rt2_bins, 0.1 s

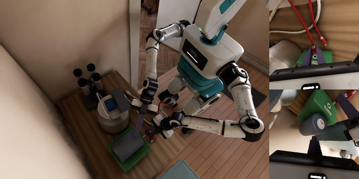R 651 244 231, 59 57 -58, -75 64 -14, 0. L 554 226 62, 41 -23 -88, -23 91 -35, 18. Base. Camera 775 473 1023, -25 -50 -83, -90 44 1

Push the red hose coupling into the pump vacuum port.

0 128 128 128 128 128 128 255 128 128 128 128 128 128 255 128 128 128
